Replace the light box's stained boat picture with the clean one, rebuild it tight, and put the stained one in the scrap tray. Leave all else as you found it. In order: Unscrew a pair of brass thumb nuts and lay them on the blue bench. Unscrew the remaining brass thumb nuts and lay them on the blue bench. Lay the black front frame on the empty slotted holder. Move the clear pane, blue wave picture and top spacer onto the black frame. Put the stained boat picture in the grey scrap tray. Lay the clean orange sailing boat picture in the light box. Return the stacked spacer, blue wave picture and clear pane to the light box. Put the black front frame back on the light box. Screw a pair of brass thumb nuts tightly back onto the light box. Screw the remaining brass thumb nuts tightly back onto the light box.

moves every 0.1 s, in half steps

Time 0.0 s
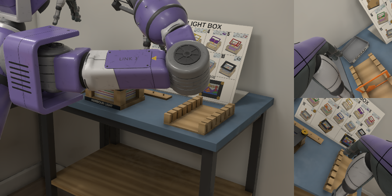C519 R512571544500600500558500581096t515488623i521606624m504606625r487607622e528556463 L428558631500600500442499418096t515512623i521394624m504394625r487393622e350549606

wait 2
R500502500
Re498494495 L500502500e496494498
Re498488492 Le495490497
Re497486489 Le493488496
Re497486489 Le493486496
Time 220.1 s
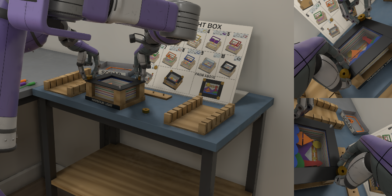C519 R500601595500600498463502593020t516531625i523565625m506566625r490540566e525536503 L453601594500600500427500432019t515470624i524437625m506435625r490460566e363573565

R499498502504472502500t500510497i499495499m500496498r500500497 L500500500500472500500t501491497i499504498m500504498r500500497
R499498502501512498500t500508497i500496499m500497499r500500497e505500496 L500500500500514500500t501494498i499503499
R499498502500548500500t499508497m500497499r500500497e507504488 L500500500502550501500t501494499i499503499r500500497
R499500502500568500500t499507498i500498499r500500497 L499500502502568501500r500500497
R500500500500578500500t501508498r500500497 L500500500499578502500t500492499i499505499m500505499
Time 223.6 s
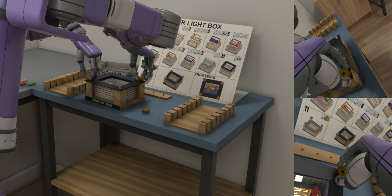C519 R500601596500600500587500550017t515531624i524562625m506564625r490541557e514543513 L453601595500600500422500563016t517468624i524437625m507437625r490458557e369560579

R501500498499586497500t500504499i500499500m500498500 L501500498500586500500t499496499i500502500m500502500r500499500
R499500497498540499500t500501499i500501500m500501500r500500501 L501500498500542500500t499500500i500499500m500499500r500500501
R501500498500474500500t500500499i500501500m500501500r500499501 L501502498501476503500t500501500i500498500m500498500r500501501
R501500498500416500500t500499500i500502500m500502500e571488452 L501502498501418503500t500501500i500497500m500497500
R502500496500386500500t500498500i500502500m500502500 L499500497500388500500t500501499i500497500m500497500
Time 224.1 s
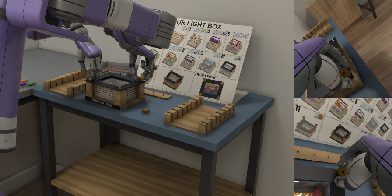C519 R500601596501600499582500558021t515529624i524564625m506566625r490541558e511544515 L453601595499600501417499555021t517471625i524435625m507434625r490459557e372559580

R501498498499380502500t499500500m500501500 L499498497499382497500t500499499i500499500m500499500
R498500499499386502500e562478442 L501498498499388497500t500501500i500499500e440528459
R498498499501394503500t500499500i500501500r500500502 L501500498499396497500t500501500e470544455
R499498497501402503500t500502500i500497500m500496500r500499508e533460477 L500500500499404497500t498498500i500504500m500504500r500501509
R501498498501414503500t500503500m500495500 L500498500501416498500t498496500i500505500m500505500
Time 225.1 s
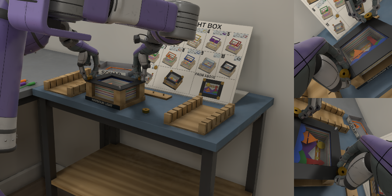C519 R500601595500600499457501590018t516530624i523563625m506564625r490540564e525536504 L453601594501600500431501428018t515469624i524437625m506436625r490460564e365574564

R500500500500548500500r500500497e509496491 L500500500501550503500t502494499r500500497
R500500500501568498500r500500497e506520485 L500500500499570502500i500503500r500500497
R502500501501576498500t501508498m499494498 L500502500500576500500t500492498i499504499m500504499r500500497
R502498501500588500500t502509498i500497500r500500497 L500500500500586500500t499494498r500500497
R502500501500594500500i499496499m500493497r500501497 L500502500500592500500t499492498r500499497e507470529
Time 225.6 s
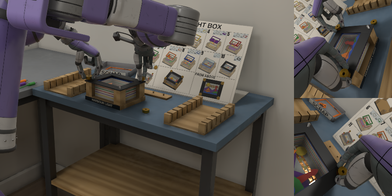C519 R500601595500600499523501597017t516532624i524563625m506564625r490540560e525539503 L453601594499600501401499487017t517469624i523437625m506437625r490460559e359565571

R502500501501604498500m500493498 L499502502500602500500t499491497i500504499m500505498
R502500501501612498500m500493498r500501498 L500502500500612500500t499490497i500505499r500499498
R502500501501616498500i499495499r500501498 L500502500499616502500r500499498
R503500499499620497500t500506498i500497499m500495498e411512570 L501502498499618502500t499492498i499504499m500504499r500499499
R501498498499586497500t500503499i500499499m500498499r500500501 L501500498500586500500t500497499i500501499m500502499
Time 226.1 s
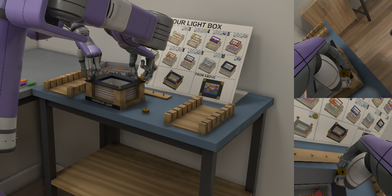C519 R500601596500600500595500533017t516531624i524562625m507564625r490542556e509545517 L453601595500600500435500576017t516469624i524438625m506437625r490458556e374559580

R499498497499544497500t500501500i500501500m500501500 L501500498500546500500t501500500i500499500m500499500r500501501
R500500496500514500500t500499500i500502500m500502500 Lt500501500i500498500
R499500497t500499500i500502500m500502500 L501500498501504503500t500501500i500498500m500498500
Rt500498500i500502500m500503500 Lt499501500i500497500m500498500
Rm500502500 L500502500500500500500i500498500m500498500
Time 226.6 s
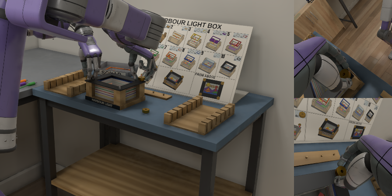C519 R500601595500600500598500522023t516529624i524565625m507567625r490541558e504545520 L453601594500600500445500584022t517472624i524434625m506435625r490459557e380558581

Ri499501500
R500500500500498500500t500499500 L500500500500496500500t500501499i500499500m500499500
R502500501500460500500t500497500i500503500m500502500r500499501 L500500500500460500500t500502499i500498500m500498500
R502500501500412500500e572492450 L500500500500414500500m500498500
R501498498500388500500t499497500r500499504 L499500497500388500500t500502500m500498500r500500502
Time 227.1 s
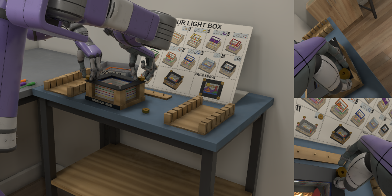C519 R500601596500600499581500558028t516526624i523568625m507569625r490540559e511545515 L453601595499600500417499555027t516474623i524432625m506432625r490459557e373560579

R499498497499382502500t499500500m500499500r500500507e579480433 L499498497501382498500t499502501m501500500r500501509
R499500497499388502500t499504499m500498499r500500506 L501498498499388497500t499500501e438522463
R500500500501396503500t499501500i500501500m500499500r500500504 L503498499499398497500t499502501m501500500e471544453
R500500500501404503500t500504500i500496500m500495500e531462476 L502500501499406497500t499496500i500504500m500504500
R502498501501412503500i500496500 L500500500501412498500t499495500
